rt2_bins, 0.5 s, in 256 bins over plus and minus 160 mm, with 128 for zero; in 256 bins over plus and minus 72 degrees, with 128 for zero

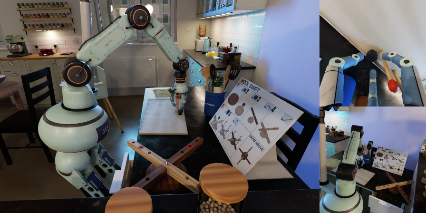R 447 277 74, 0 0 -100, -38 93 0, 49, tips 0 -32 147, 29 17 147, -28 17 147. Base. Camera 462 -783 527, -12 91 -40, 99 12 -3

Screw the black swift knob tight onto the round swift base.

0 130 129 119 128 128 128 167 128 128 128 128 128 128 128 128 128 128 128 128
